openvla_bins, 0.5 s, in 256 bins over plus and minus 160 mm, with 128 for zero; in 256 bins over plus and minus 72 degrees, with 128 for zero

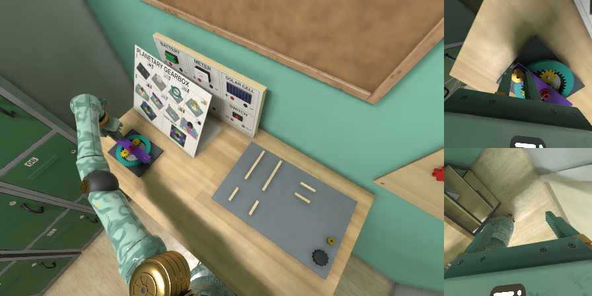R 520 660 306, 4 45 89, 46 78 -41, 110. L -449 -46 850, 4 46 89, 99 13 -11, 24. Camera 776, -4 -45 -89

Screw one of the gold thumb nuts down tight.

128 128 128 128 128 128 255 128 128 127 128 128 128 80
